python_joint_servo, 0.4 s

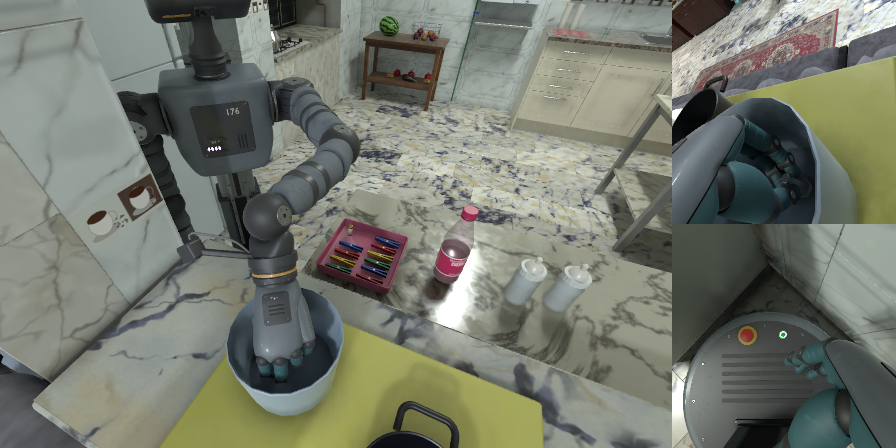R joints -12 3 -21 31 67 -17 -6, 76 -62 482, -42 62 -66, 68 -26 -68, 96, tips 15 -12 123, 21 106 124, 4 106 125, -13 107 122, -28 104 102. L joints 90 7 -83 55 62 -67 42, 619 -12 1024, 0 0 -100, -99 17 0, 0, tips 15 -38 124, 24 -56 126, 7 -51 125, -10 -42 58, -21 -41 52. Torso joints 753. Camera 838 -12 1487, -69 28 -67, 36 93 2
right.servo_j([-0.218, 0.061, -0.369, 0.548, 1.164, -0.293, -0.097])
right.gripper.move(0.096)
right.move_thumb(0.015, -0.012, 0.123)
right.move_index(0.021, 0.106, 0.124)
right.move_middle(0.004, 0.106, 0.125)
right.move_ring(-0.013, 0.107, 0.122)
right.move_little(-0.028, 0.104, 0.102)
left.servo_j([1.569, 0.116, -1.446, 0.960, 1.079, -1.169, 0.734])
left.gripper.move(0.000)
left.move_thumb(0.015, -0.038, 0.124)
left.move_index(0.024, -0.056, 0.126)
left.move_middle(0.007, -0.051, 0.125)
left.move_ring(-0.010, -0.042, 0.058)
left.move_little(-0.021, -0.041, 0.052)
torso.move(0.753)

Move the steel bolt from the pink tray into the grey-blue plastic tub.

left.gripper.move(0.005)
left.move_thumb(0.015, -0.035, 0.124)
left.move_index(0.024, -0.058, 0.126)
left.move_middle(0.007, -0.055, 0.124)
